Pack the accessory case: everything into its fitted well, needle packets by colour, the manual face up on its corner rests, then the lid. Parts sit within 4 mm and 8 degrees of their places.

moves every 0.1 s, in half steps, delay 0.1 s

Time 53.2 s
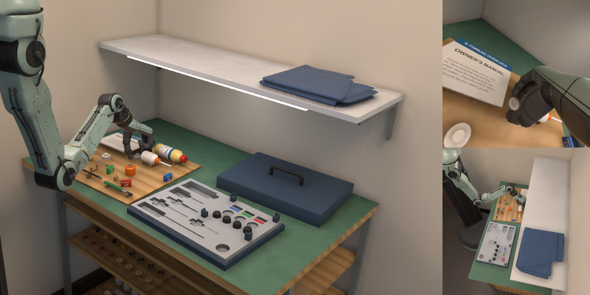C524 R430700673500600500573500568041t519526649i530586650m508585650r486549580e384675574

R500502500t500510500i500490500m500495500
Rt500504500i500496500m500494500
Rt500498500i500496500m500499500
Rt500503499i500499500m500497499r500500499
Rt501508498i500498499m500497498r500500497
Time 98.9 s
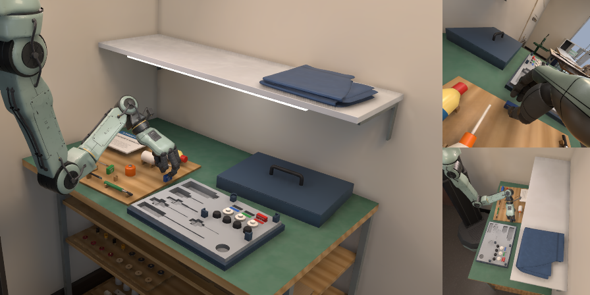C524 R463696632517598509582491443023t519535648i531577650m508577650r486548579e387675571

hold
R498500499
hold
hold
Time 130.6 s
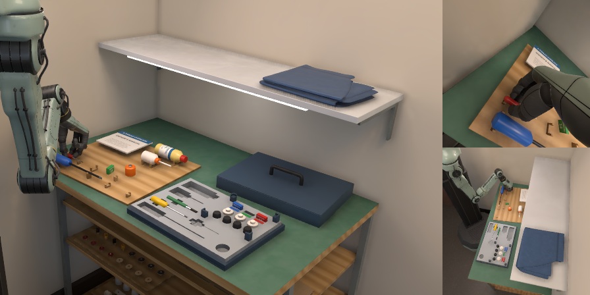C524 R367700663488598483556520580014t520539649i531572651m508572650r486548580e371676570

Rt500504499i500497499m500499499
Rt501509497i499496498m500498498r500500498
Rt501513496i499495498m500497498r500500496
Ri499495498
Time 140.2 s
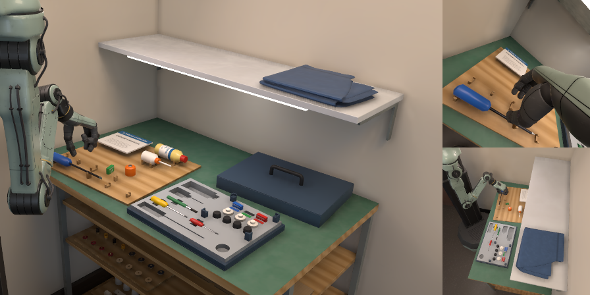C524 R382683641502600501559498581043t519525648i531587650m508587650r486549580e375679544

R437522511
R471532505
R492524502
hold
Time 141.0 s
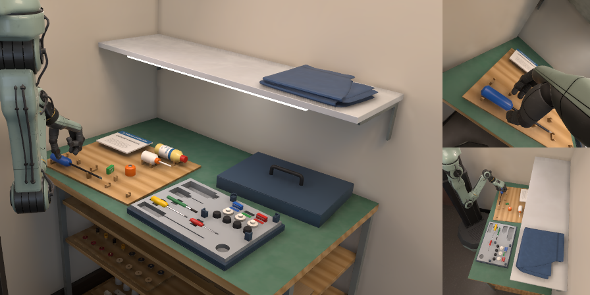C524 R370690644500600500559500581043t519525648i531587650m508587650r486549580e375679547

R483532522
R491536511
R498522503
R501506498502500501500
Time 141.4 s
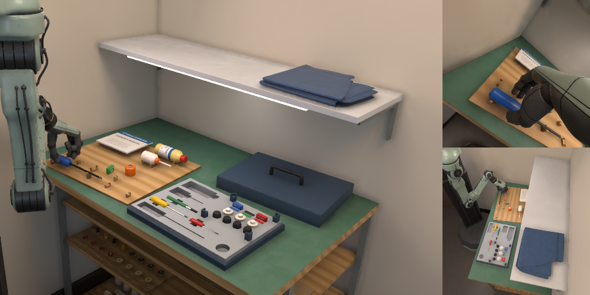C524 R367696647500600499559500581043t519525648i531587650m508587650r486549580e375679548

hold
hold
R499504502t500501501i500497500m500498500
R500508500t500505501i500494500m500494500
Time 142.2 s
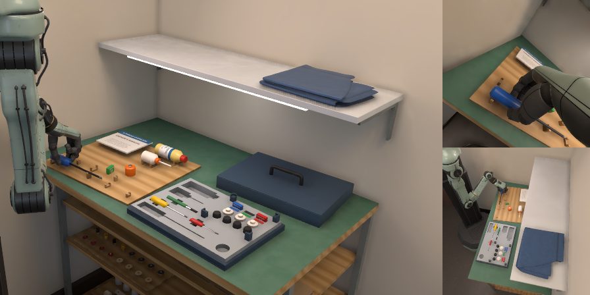C524 R367697647500600500559500581029t519531649i531579650m508579650r486549580e375679546

Rt501510497i499495498m500496497r500500497
Rt502517495i499492497m500493496
Rt502518495i499492498r500500496
Ri499491498m500492498r500500497
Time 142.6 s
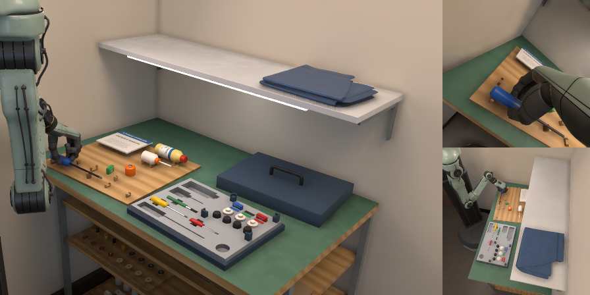C524 R367697647500600500559500581026t520532648i531578650m508578649r486549577e375679546

Rr500500497
Rr500500497
Rr500501497
R500494500r500501497
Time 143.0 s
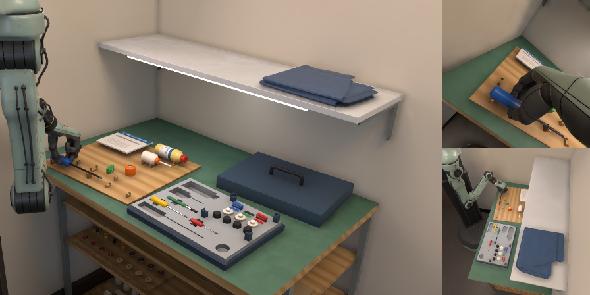C524 R367697647500600500559500581026t520533648i531578650m509578650r486549572e375679546

R500476500
R506456499r500501497
R522436495
R543426493500500500500
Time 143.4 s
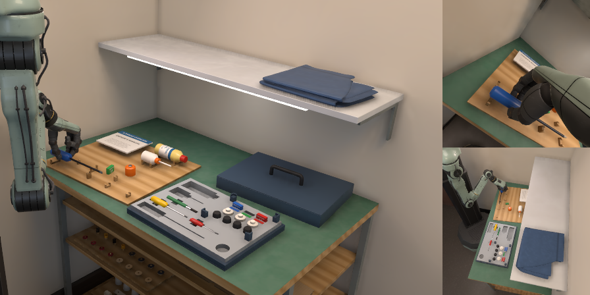C524 R368690647500600500559500581026t520533648i531578650m509578650r486550569e374679549

R572448490r500501498
R592480484501502498500
R598496479
R597498473501502498500
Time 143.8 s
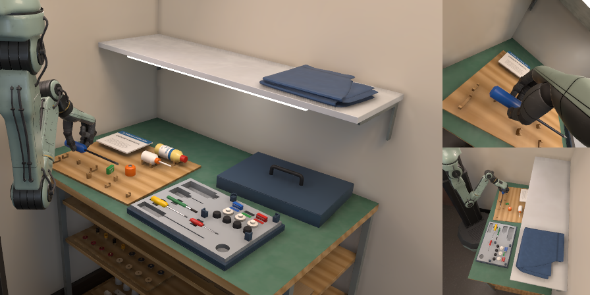C524 R385682644500600501559499581026t520533648i531578650m509578650r486552567e374679551

R594498471
R589500467501502496500
R586500464501504496500
R582500459502504497500
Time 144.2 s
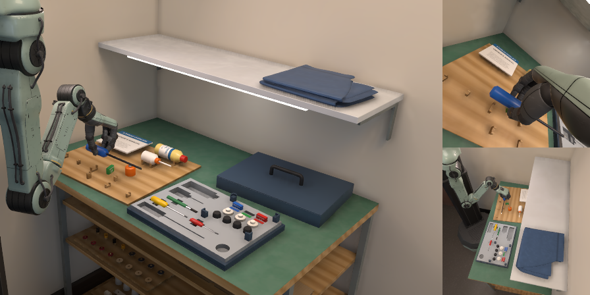C524 R405681638500600501560499580026t520533648i531578650m509578650r486552567e374679546

R577500455
R572500452
R571500451501502498500
R567500446
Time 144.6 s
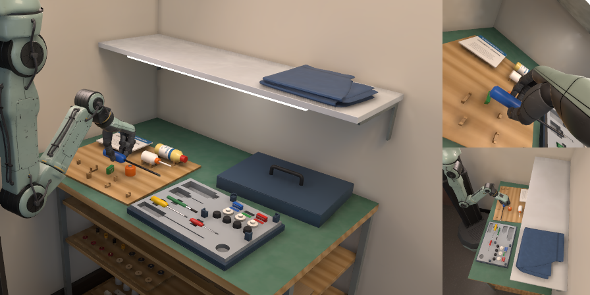C524 R422681627501600503561497579026t520533648i531578650m509578650r486552567e371678543

R565500442499502497500
R561500440501504496500
R557500435
R554500433
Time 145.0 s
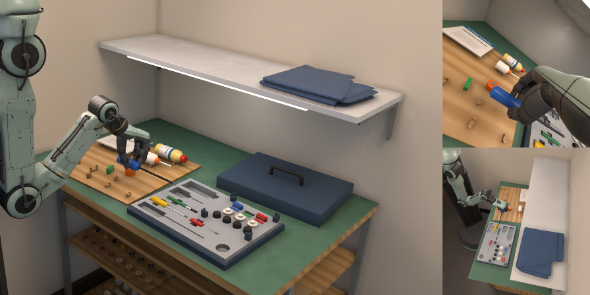C524 R436682614502600504562496578026t520533648i531578650m509578650r486552567e368678543

R551500430501502498500
R549500429
R544500426498502499500
R541498424498502499500
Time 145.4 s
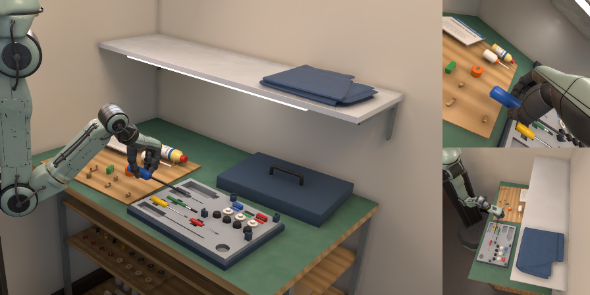C524 R449682597503600505563494578026t520533648i531578650m509578650r486552567e367678546

R539498423498502499500
R536500421498502499500
R534504417498502499500
R531516420498502499500
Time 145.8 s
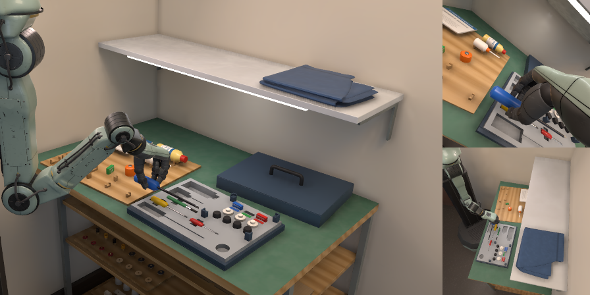C524 R456682581504600506563493577026t520533648i531578650m509578650r486552567e370679548

R525530430498502499500
R514538457
R505538484
R501524498
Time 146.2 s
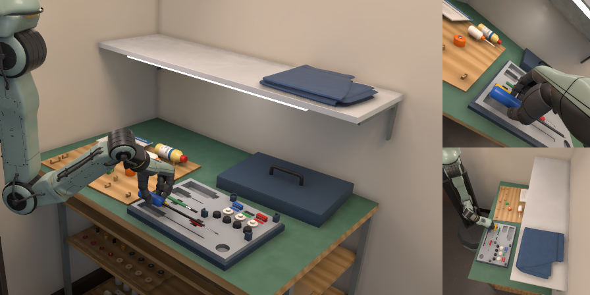C524 R460688569505600506564492576026t520533648i531578650m509578650r486552567e370679549

R500508500
hold
hold
R499500502
R499508502
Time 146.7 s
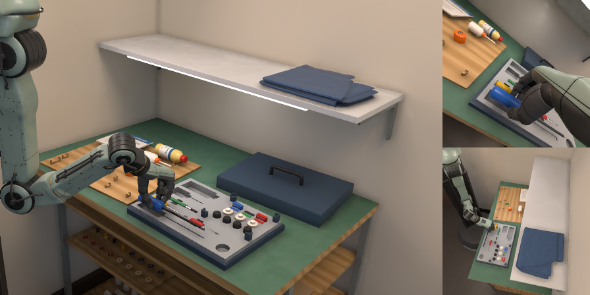C524 R460690569505600505564493576026t520533648i531578650m509578650r486552567e369679549

R499516502502502501500
R500516500
R500512500
R500508500
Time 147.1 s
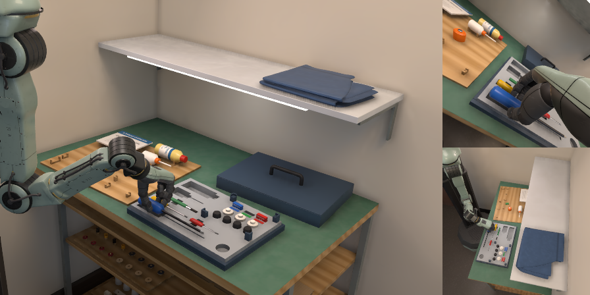C524 R460693569504600506565493576026t520533648i531578650m509578650r486552567e367678549

hold
hold
hold
R500502500t501509498i499496499m499496499
R502506501t500501500i500499500m500499500
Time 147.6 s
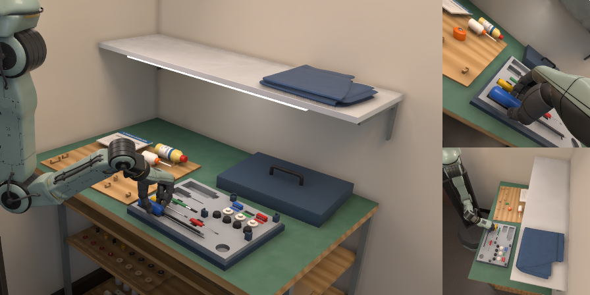C524 R460694569504600506565493576026t520532648i531578650m508578650r486552567e366678549

R500504500499500502500t500499500i500501500m500501500
hold
Rt500499500i500501500m500501500
Rt500496500i500505500m500505500r500498504
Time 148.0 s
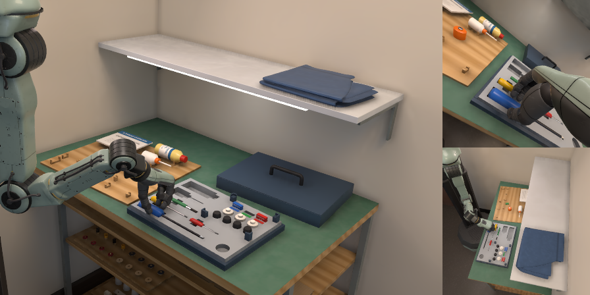C524 R460695569503600505565494576028t520532648i531579650m508579650r486552567e366678549

Rt500494500i500506500m500506500r500498506
Rt500496500r500499506
Rt500501500i500501500m500501500r500499507
R501484503t500499500i500503500m500503500r500499506
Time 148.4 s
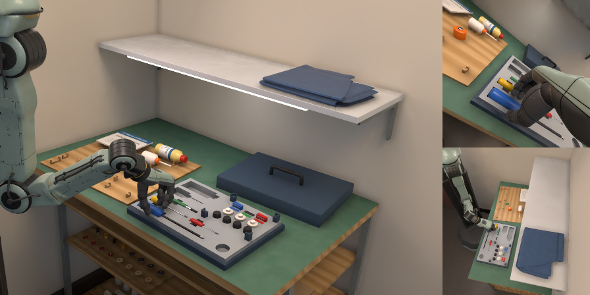C524 R460695569503600505565494576038t520527649i531584650m508585650r486549575e366678549

R497464508t500496500i500505500m500505500r500499505
R488450526500502500500
R477448549
R468466567499504502500
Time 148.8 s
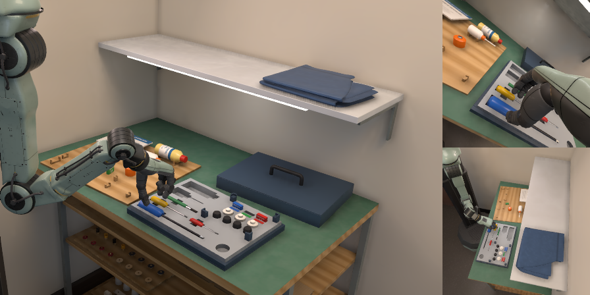C524 R458685575504600505566494575047t519523649i531589650m509589650r487548579e369679549

R462486576499504502500
R462498576501504503500
R466500573
R466500573499502502500
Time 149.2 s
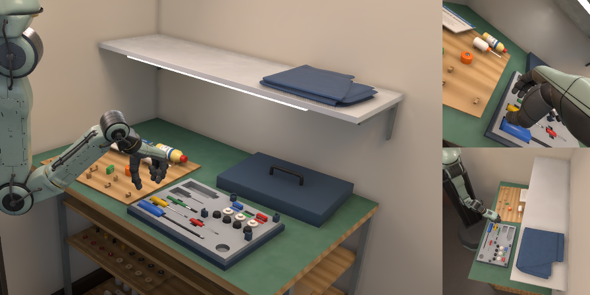C524 R451683589502600504568496573047t519523648i531589650m509590650r486548579e365678547

R465500571499504502500
R465500571
R465500571502502501500
R467500572500502500500
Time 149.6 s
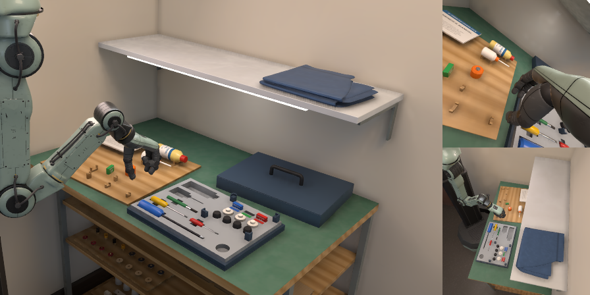C524 R443684605502600502570497572047t519523648i531589650m509590650r486548579e365678543

R467500572499504502500
R464500577
R461500580501502503500
R461504580501504503500
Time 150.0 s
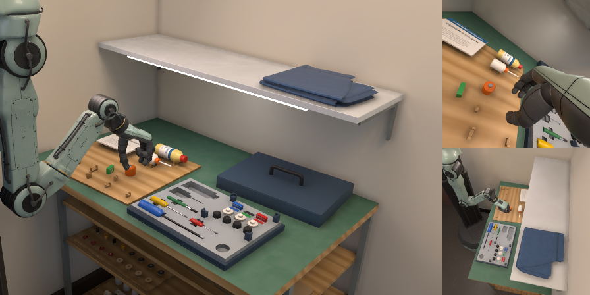C524 R434684624501600501572499569047t519523648i531589650m509590650r486548579e372679546

R463510578501504503500
R472518556
R487528527
R497522508
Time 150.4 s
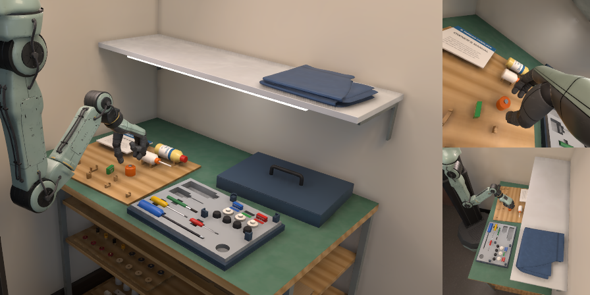C524 R428688636500600500573500568047t519523649i531589650m509590650r486548579e375679550

R500510500500500500500
hold
hold
R501514510
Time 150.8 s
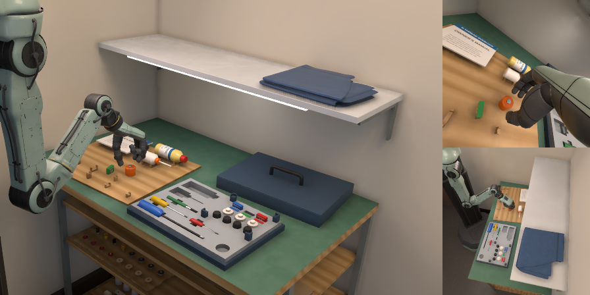C524 R428689636500600500573500568047t519523649i531589650m509590650r486548579e375679549

R502528518
R503532514
R501530506
R500518500
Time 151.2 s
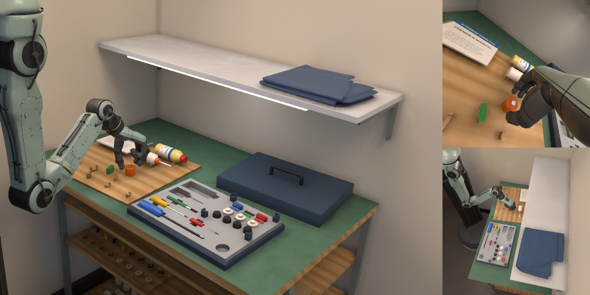C524 R429695639500600500573500568047t519523649i531589650m509590650r486548579e375679549

hold
hold
R500500500
Rt500503500i499498500m500498500
R500504500t500506500i499494500m500494500
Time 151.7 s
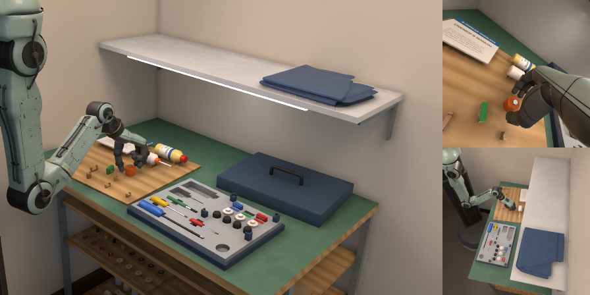C524 R429696639500600500573500568047t519523649i531589650m509590650r486548579e374679548

R500508500t500509500i500491500m500491500
R500506500t500510500i500495500m500494500
R500502500t500503500i500494500m500494500
Rt500500499i500498499m500498499
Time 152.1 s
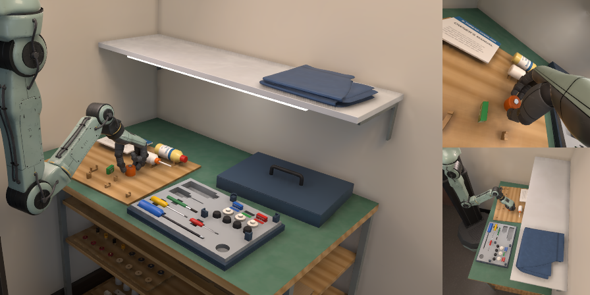C524 R428697639500600500573500568032t519531649i531582650m509582650r486548579e374679547

Rt501505498i499496498m499496498r500500498
Rt501512497i499495498m499496498r500500496
Rt501513497m500496498
R500496500t501512498r500500496
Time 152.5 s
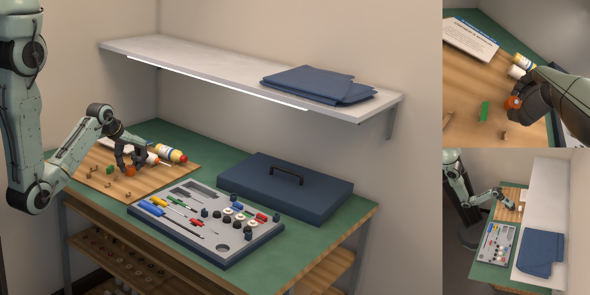C524 R428697639500600500573500568031t520531648i530581649m508581649r487548576e374679547

R500490500i500494499m500495499r500500497
R501474498502500501500r500500497
R506456494i499494499r500501497
R519438474
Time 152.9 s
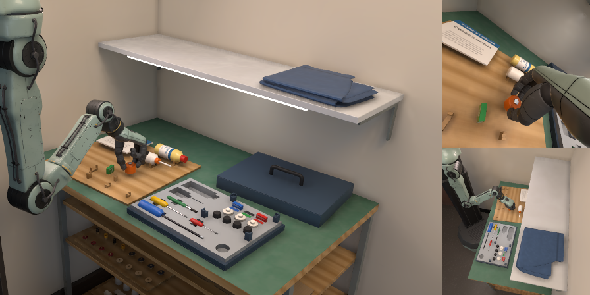C524 R429692638500600501573500568030t520531648i531581650m508581650r487549572e375679549

R535432454500498500500m500495498r500501497
R546452437502498501500
R553480427501498503500r500501498
R557494425501498503500
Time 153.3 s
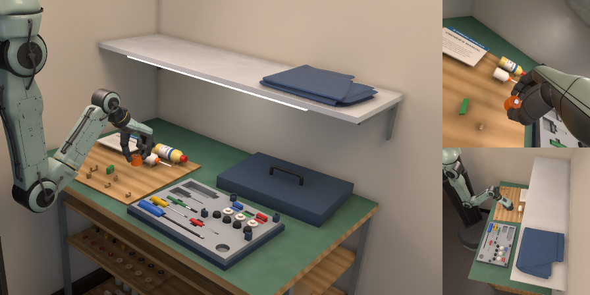C524 R437682628499600502573499569030t520531648i531581650m508581650r486550569e376679551

R557498425501498503500r500502499
R553500427
R555500428500498500500
R556500427500498500500
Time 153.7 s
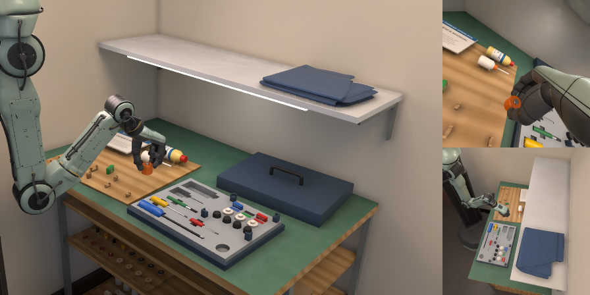C524 R449682611497600503571500570030t520531648i531581650m508581650r486552568e376679549

R558500423499498502500
R559500422501498503500
R561500418
R563500415500498500500
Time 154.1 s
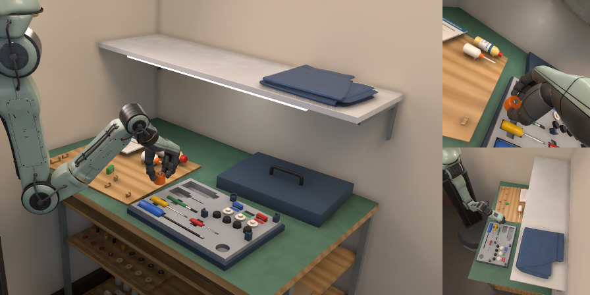C524 R463682592495600505570500572030t520531648i531581650m508581650r486552568e383678550

R566500414501498503500
R566500414501498503500
R565500413499498502500
R566500412499498502500
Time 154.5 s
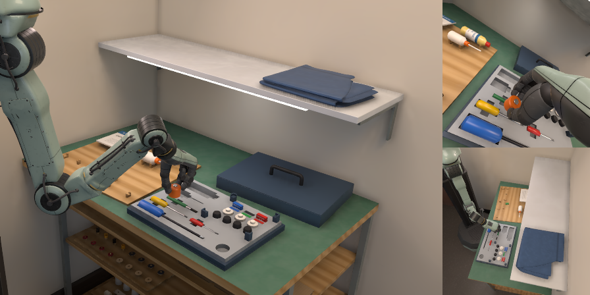C524 R478682573493600507568500573030t520531648i531581650m508581650r486552568e396676547

R566498412501498503500
R565498413502498501500
R566500414500498500500
R566500414499498502500
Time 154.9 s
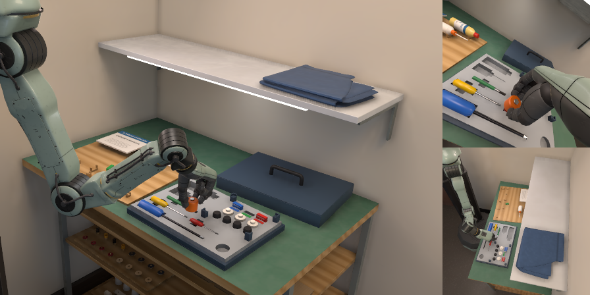C524 R492682553491599508567500574030t520531648i531581650m508581650r486552568e410672540

R565498413501498503500
R566500412502498501500
R563504415
R560512420500498500500
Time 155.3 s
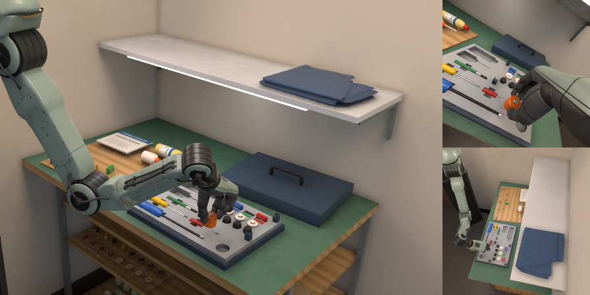C524 R505682536489599510565500576030t520531648i531581650m508581650r486552568e421666532

R543524442
R522536471
R507530493
R502512501
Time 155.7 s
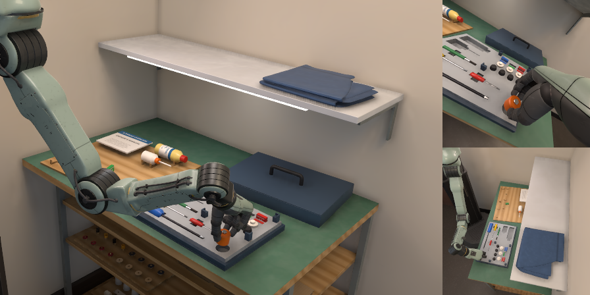C524 R513688525488599510565500576030t520531648i531581650m508581650r486552568e429660525

hold
hold
R500508500
R499516502499500502500
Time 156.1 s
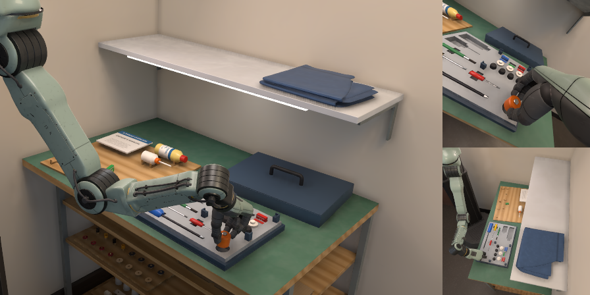C524 R513689526489599509565500576030t520531648i531581650m508581650r486552568e428660525

R499516502t500511498r500500499
R500510500
R502504497
R503500495
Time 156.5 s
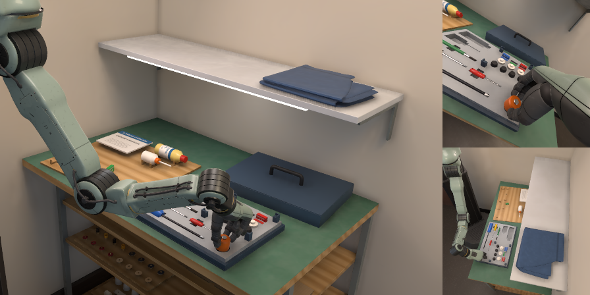C524 R513692526488599509565501576030t519531649i531581650m508581650r486552567e428661526

R500502500494500494500
R495504504490500486500
R493506507488500485500
R493506507489500488500
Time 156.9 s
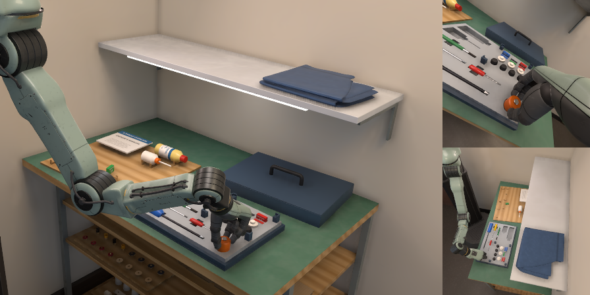C524 R513693526496600503565500576030t519531649i531581650m508581650r486552567e424664528

R495508504
R499508502
hold
R500502500
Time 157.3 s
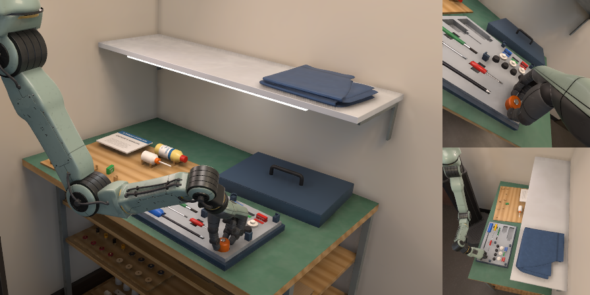C524 R512694526499600500565501576030t519531649i531581650m508581650r486552567e422665529

hold
hold
R500504500t500508498i499496499m500496499
R500506500t500503500i500499500m500499500
R500504500t500499500i500501500m500501500
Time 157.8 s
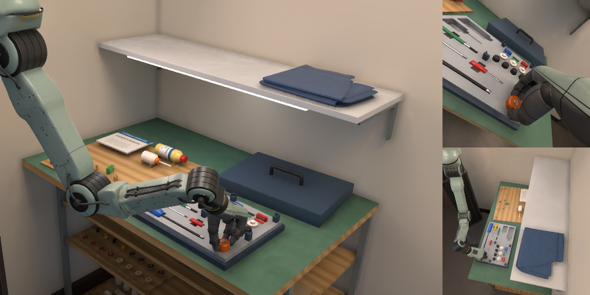C524 R512695526499600500565501576031t519531649i530581650m508581650r486552567e422665529

hold
Rt500499500i500501500m500501500
Ri500501500m500501500
Rt500497500i500503500m500503500
Rt500496500i500504500m500504500
Rt500497500i500503500r500499502
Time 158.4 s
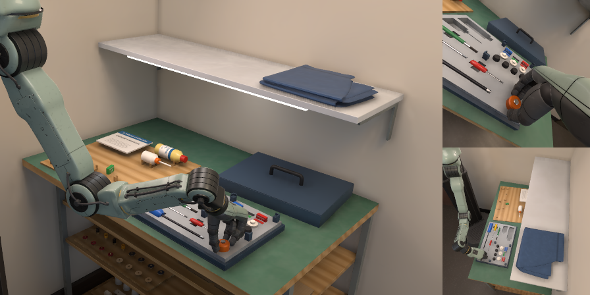C524 R512695526499600500565501576036t519528649i531583650m508584650r486552567e422665529

Rt501500500i499500500m500500499r500498506
R498480503t501498500i500503500m500503500r500499506
R494458508t500494500i500506500m500506500r500499507
R482448534501500498500t500494500r500499506
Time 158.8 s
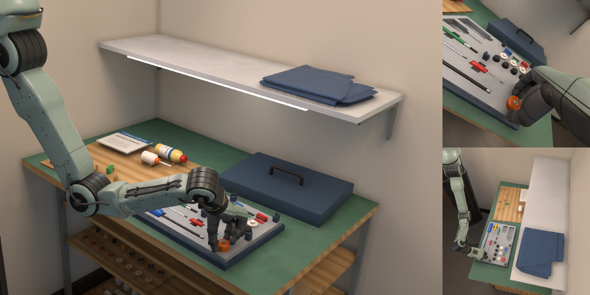C524 R512694526498600500565501576041t519526649i530586650m508586649r487550572e422665529

R468450563502498497500r500498505
R456468584504498498500r500499503
R452490595504498498500
R449500598504498498500r500500501
